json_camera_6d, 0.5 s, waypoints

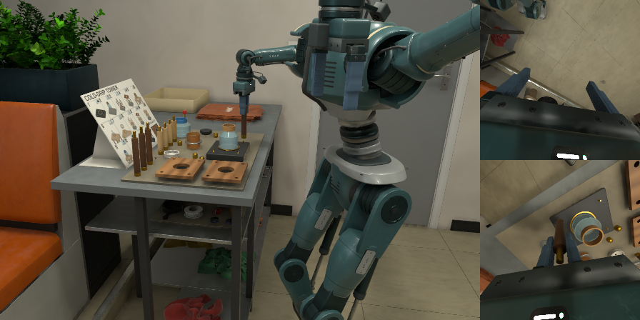R 17 -197 1599, -2 94 34, -41 30 -86, 21. L 155 -109 666, -2 94 34, 24 33 -91, 110. Base. Camera 534, 2 -94 -34
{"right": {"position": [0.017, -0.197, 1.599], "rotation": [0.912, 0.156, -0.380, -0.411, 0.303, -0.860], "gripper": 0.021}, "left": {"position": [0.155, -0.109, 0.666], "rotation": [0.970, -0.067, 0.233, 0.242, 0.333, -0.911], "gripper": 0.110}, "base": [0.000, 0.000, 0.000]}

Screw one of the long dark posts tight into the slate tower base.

{"right": {"position": [0.015, -0.189, 1.604], "rotation": [0.911, 0.158, -0.380, -0.412, 0.301, -0.860], "gripper": 0.000}, "left": {"position": [0.155, -0.109, 0.666], "rotation": [0.970, -0.067, 0.233, 0.242, 0.333, -0.911], "gripper": 0.110}, "base": [0.000, 0.000, 0.000]}
